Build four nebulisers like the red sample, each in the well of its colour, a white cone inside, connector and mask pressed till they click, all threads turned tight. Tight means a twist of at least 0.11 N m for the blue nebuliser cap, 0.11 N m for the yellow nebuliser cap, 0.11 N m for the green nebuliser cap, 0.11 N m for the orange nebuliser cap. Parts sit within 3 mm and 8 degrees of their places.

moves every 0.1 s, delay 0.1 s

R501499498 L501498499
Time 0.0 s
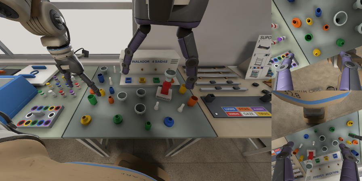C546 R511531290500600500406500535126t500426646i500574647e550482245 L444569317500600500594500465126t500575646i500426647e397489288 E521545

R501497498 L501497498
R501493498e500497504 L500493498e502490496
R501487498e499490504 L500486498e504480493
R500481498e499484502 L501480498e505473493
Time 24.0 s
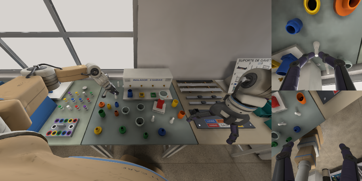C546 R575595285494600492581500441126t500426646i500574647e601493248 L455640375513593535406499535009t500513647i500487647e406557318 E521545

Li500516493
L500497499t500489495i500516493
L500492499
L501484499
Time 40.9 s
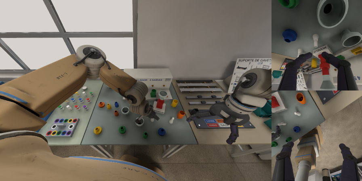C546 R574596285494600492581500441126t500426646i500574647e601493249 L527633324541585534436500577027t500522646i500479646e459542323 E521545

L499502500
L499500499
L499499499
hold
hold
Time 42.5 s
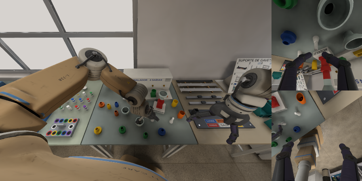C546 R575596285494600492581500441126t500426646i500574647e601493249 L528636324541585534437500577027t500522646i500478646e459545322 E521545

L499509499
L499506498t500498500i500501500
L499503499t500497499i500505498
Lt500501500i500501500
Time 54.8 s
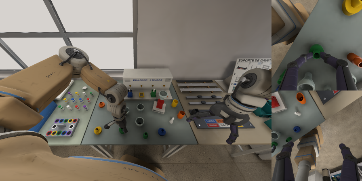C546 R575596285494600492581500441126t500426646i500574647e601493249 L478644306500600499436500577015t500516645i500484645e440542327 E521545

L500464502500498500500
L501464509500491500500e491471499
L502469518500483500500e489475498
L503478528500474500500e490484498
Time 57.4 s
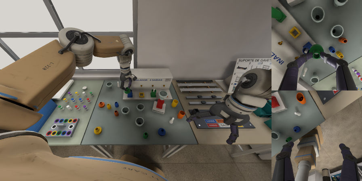C546 R574596285494600492581500441126t500426646i500574647e601493248 L483615366500600500441500419015t500516645i500484645e451530324 E521545

L499499497
hold
hold
B502499496
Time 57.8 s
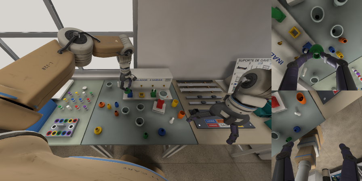C546 R575596285494600492581500441126t500426646i500574647e601493248 L483615366500600500441500419015t500516645i500484645e451530324 E521545

B509496484
B519491468
B527487454
B530485447
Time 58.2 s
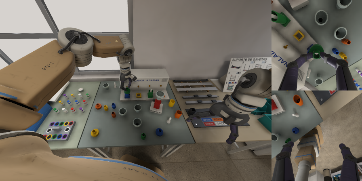C546 R575595286495600492581500441126t500426646i500574647e604494249 L484615366500600500441500419015t500516645i500484645e457530327 E521545

B531484447
B529485451
B522489462
B512494478
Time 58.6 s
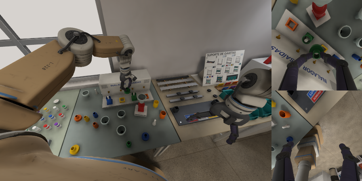C546 R574596285494600492581500441126t500426646i500574647e601493247 L483615365499600499441499419015t500516645i500484645e451529324 E521545

hold
hold
hold
hold
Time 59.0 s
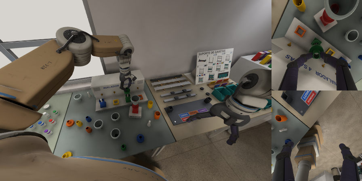C546 R574595285494600492581500441126t500426646i500574647e601493248 L483615365500600500441500419015t500516645i500484645e450529324 E521545

hold
hold
hold
hold
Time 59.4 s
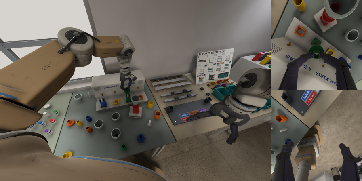C546 R574596285494600492581500441126t500426646i500574647e601493248 L483615365500600500441500419015t500516645i500484645e450530324 E521545

hold
hold
E507500
E529500
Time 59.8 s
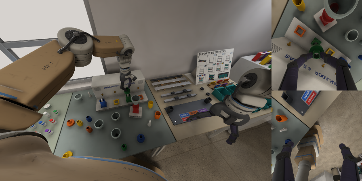C546 R575596285494600492581500441126t500426646i500574647e601493248 L484615366500600500440500420015t500516645i500484645e451530324 E521545

E560500
E585500
E592500
E576500
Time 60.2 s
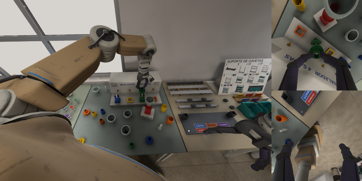C546 R588596260492600494559500420126t500426646i500574647e602493217 L525615364500600500419500441015t500516645i500484645e482530335 E539545

hold
hold
hold
hold
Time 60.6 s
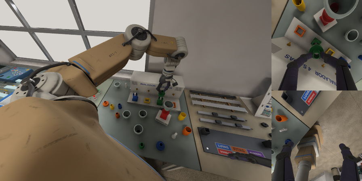C546 R592596246491600496546500411126t500426646i500574647e599493201 L546615359500600500411500454015t500516645i500484645e499530336 E547545

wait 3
L499500498
L500502498
L501505497
L500507497
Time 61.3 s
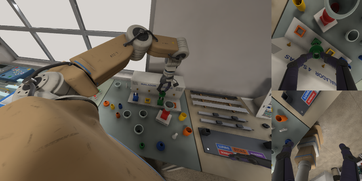C546 R592596246491600496546500411126t500426646i500574647e599493201 L547616359500600500411500454015t500516645i500484645e500531336 E548545

L499508498
L499507498
L499505498
L498503498500500499500
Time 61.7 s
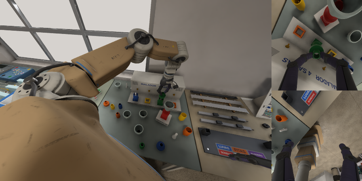C546 R592596246491600496546500411126t500426646i500574647e599493201 L547620358500600500411500454015t500516645i500484645e501533335 E548545

hold
hold
hold
L499504499
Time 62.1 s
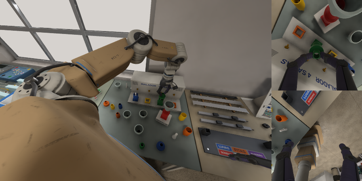C546 R592596246491600496546500411126t500426646i500574647e599493201 L547621358500600500411500454015t500516645i500484645e500533336 E548545

L499510499
L499510498501500500500
L499508498
L499507498
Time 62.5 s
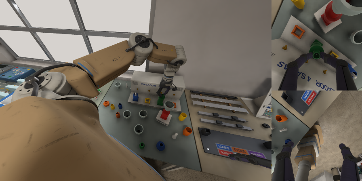C546 R592596246491600496546500411126t500426646i500574647e599493201 L548625358500600500411500454015t500516645i500484645e501536336 E548545

L499506498
hold
hold
L498501498500508500500t500475486i500536480
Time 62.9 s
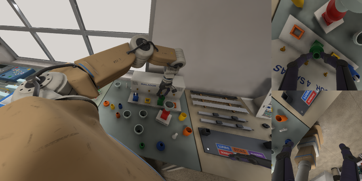C546 R592596246491600496546500411126t500426646i500574647e599493201 L548627358500600501411500454015t500516645i500484645e501538335 E548545

L498502499500518500500t500470483i500541475
L499501498500533500500t500470482i500542473
L498501498500546501500
L498501498500551501500e504502495
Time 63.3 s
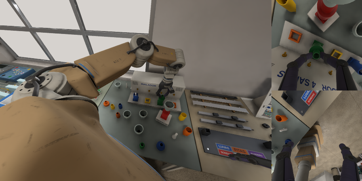C546 R592596246491600496546500411126t500426646i500574647e600493201 L548627358500600501401500488014t500515644i500484645e502536335 E548545

L498501499500553500500
L498501499500553500500e502504499
L498501498500554500500
L498501498500553501500e505505497
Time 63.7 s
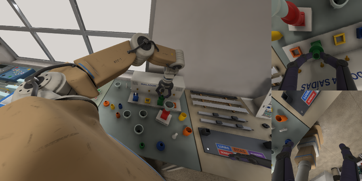C546 R592596246491600496546500411126t500426646i500574647e600493201 L548627358500600501421500562014t500515644i500484645e501536335 E548545

L498501498500553501500
L498500498500553500500e502504498
L497500498500553500500
L497501499500553501500e504504497
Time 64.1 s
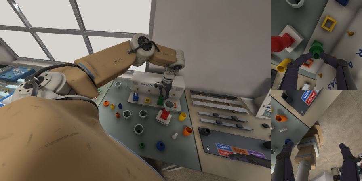C546 R592597246491600496546500411126t500426646i500574647e600494202 L548629358500600500489500599014t500515644i500483645e501537335 E548545

L498500499500552501500e505505497
L498500498500552500500e502505499
L498500498500553500500
L498500499500553500500e502503497
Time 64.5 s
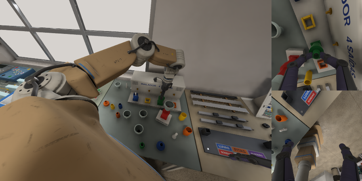C546 R592596246491600496546500411126t500426646i500574647e600493201 L548628358500600500562500578014t500515644i500483645e502536335 E548545

L498500499500553500500e503505499
L498500499500552500500
L498500499500553500500e503502498
L498500499500552500500e503505498
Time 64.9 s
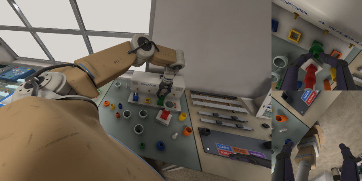C546 R592596246491600496546500411126t500426646i500574647e599493201 L548627358500600500599500511014t500515644i500483645e502536335 E548545

L498500499500553500500e502504497
L498499499500552500500e502503497
L498499499500553500500
L498500499500552500500
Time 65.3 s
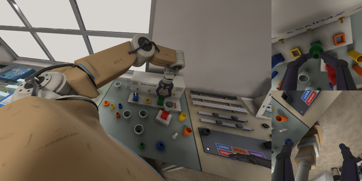C546 R592596246491600496546500411126t500426646i500574647e599493201 L548628358499600500578501437014t500515644i500483645e502536335 E548545

L498499499500549500500t500478489i500535482
L498499499500530500500t500492497i500513496
Lt500501500i500499500
L499499499500502499500t500503500i500497500
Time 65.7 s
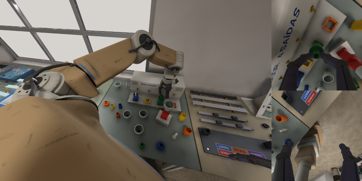C546 R592596246491600496546500411126t500426646i500574647e599493201 L548628358499600501532501405016t500516645i500483646e502533334 E548545

Lt500504500i500496500
Lt500507500i500495500
Lt500507501
Li500497501
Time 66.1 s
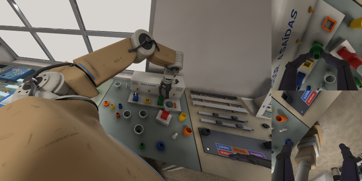C546 R592596246491600495546500411126t500426646i500574647e599493201 L548628358500600501531501405027t500522645i500478646e502533334 E548545

Lt500502501
hold
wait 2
L498498499500492500500
L498497499500482500500
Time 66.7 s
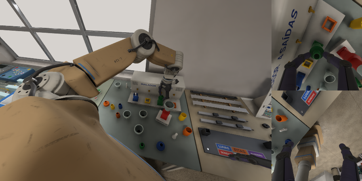C546 R592596246491600496546500411126t500426646i500574647e599493201 L548628358500600501533501406032t500525646i500476647e501533335 E548545

L499497498500469500500
L498498498500456500500
L498499499500450500500
L498498499500450500500
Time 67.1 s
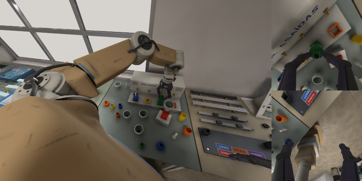C546 R592596246491600496546500411126t500426646i500574647e599493201 L548627358500600500576500435032t500525646i500476647e501536335 E548545

L498499498500450500500
L498499498500449500500
L498499498500450500500
L498498498500449500500
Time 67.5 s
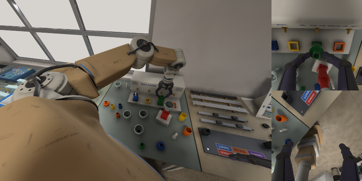C546 R592596246491600496546500411126t500426646i500574647e599493201 L548627358500600500600500505032t500525646i500476647e502540335 E548545

L498498498501450500500e504504497
L498499498501450500500e502500497
L498499498500449500500
L498498498500449500500e505502496
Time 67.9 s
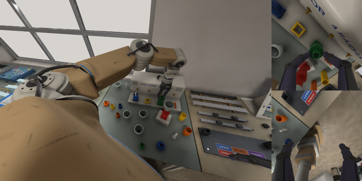C546 R592596246491600496546500411126t500426646i500574647e599493201 L548627358500600501569500572032t500525646i500476647e502541334 E548545

L497499498500450500500
L497498499500450500500e503501497
L498499498500450500500e503499497
L498498498500451500500
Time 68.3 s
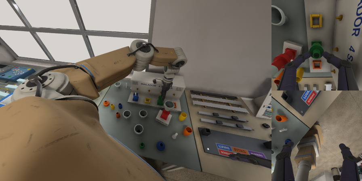C546 R592595246491600496546500411126t500426646i500574647e599493201 L548627358499600500501500600032t500525646i500476647e502540334 E548545

L498498498500450499500e502503499
L498499498500449499500e501501498
L497499498500449500500e503501497
L497499498500453500500e503501498
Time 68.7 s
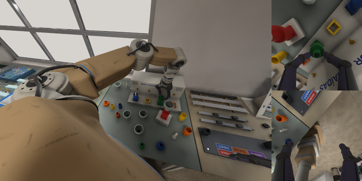C546 R592596246491600496546500411126t500426646i500574647e599493201 L548627358500600500432500574032t500525646i500476647e502541335 E548545

L498498498500470500500
L498498498500490500500
L498499498
Lt500495500i500505500
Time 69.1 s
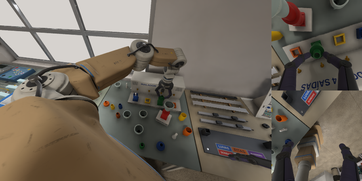C546 R592596246491600496546500411126t500426646i500574647e599493201 L548627358500600500410500545032t500525646i500476647e502541334 E548545

hold
Li500506500
Lt500495500i500506500
Li500506500
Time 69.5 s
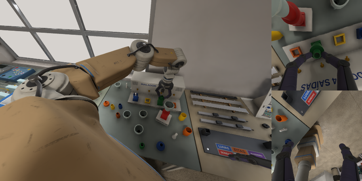C546 R592596246491600496546500411126t500426646i500574647e599493201 L548627358500600500411500545022t500520646i500481647e502541334 E548545

Lt500495500i500506500
Lt500489495i500518492
Lt500477488i500534480
L498499498500501500500t500468481i500545467
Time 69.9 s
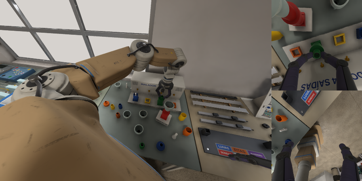C546 R592596246491600496546500411126t500426646i500574647e599493201 L548627358500600500411500545016t500517646i500485646e502541334 E548545

L498501498500508500500t500469482i500543469
L498502498500517500500t500471484i500541473
L498501498500532500500t500477489i500534481
L497501498500546500500t500480491i500531484
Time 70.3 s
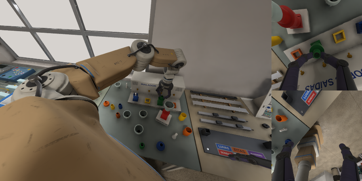C546 R592596246491600496546500411126t500426646i500574647e600493201 L548628358500600500426500567014t500516645i500485646e502540334 E548545

L497501498500552500500t500477489i500535480
L497501498500554500500t500473486i500539476
L497500498500554500500t500471484i500542472
L497501499500554500500t500469483i500544470e501502497
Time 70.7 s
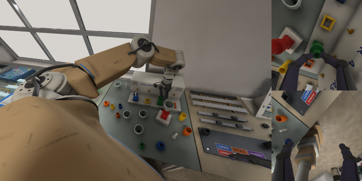C546 R592596246491600496546500411126t500426646i500574647e599493201 L548628358500600500495500600014t500516645i500485646e502536335 E548545

L498501499500553500500
L498500499500554500500e503505497
L497500499501554500500e502506499
L497500499500553500500
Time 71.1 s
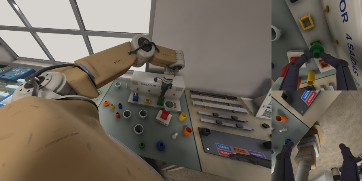C546 R592596246491600496546500411126t500426646i500574647e600494202 L548628358500600500568500573014t500516645i500485646e502537335 E548545

L498500500500553500500e502502496
L498500499500553500500e502505497
L498500499500554500500
L498500500500553500500e503502497
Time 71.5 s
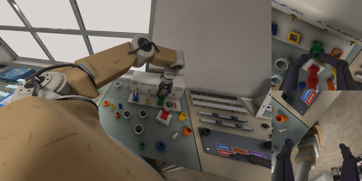C546 R592596246491600496546500411126t500426646i500574647e600493201 L548628358500600500600500503014t500516645i500485646e502536335 E548545

L498500499500554500500e503504498
L499500499500554500500e503504498
L499500499500554499500
L499500498500554499500
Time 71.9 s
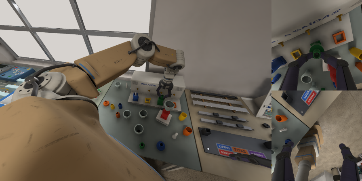C546 R592594246491600496546500411126t500426646i500574647e599493201 L548627358500600500571500430014t500516645i500485646e502534335 E548545

L499500498500553500500
L498500498500549500500t500476488i500535480
L499499499500531500500t500492497i500513495
L499499499500511500500t500501500i500499500
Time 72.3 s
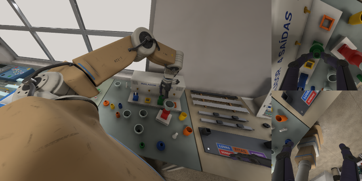C546 R592594246491600496546500411126t500426646i500574647e599493201 L548627358500600500514501401015t500516645i500485646e502531334 E548545

Lt500503500i500497500
Lt500504500i500496500
L498500499500500500500t500508500i500492500
L498499499
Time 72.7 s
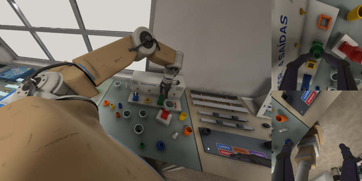C546 R592594246491600496546500411126t500426646i500574647e599493201 L548627358500600500512501401025t500522645i500480646e502531334 E548545

Lt500503500i500495500
hold
Lt500499501
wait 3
L499497498500492500500
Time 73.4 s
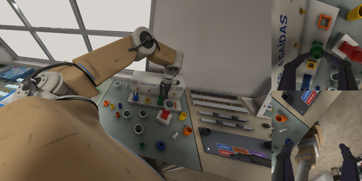C546 R592594246491600496546500411126t500426646i500574647e599493201 L548627358500600500512501401033t500525646i500475646e502531334 E548545

L499496498500482500500
L498497499500468500500
L499498499500455499500e500516501
L499499499500449500500
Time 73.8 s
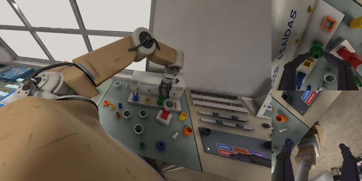C546 R592594246491600496546500411126t500426646i500574647e599493201 L548626358500600500546500411033t500525646i500475646e501533335 E548545

L497499499500448500500
L498499498501448500500
L498499498500448500500
L498499498500448500500
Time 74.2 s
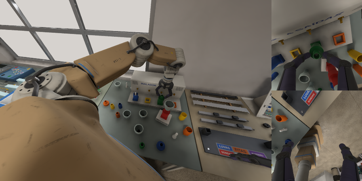C546 R592594246491600496546500411126t500426646i500574647e599493200 L548626358500600500595500470033t500525646i500475646e501538335 E548545

L498498499500449500500
L498499498500448500500e504505496
L498499498501448500500e502499497
L498498498501448500500
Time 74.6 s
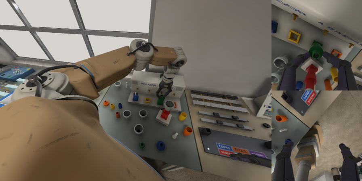C546 R592594246491600496546500411126t500426646i500574647e599493200 L548627358500600500589500545033t500525646i500475646e502540335 E548545

L498498498500447500500e504502496
L498499498500447500500
L498498499500448500500e504500496
L497499498500449500500
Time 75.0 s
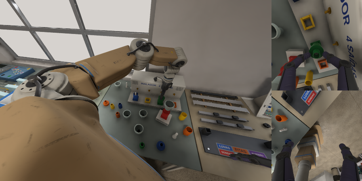C546 R592594246491600496546500411126t500426646i500574647e599492200 L548626358500600500530500595033t500525646i500475646e502540334 E548545

L497498498500448500500e502500497
L497499498500448499500
L498498498500448499500e501501499
L498499498500448500500e504501496
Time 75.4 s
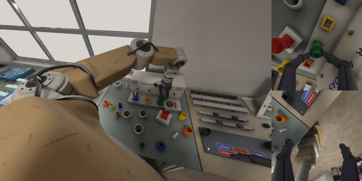C546 R592594246491600496546500411126t500426646i500574647e599492201 L548627358500600500455500589033t500525646i500475646e501540335 E548545

L498499498500451500500
L498499498500470500500
L498498499500489500500
hold
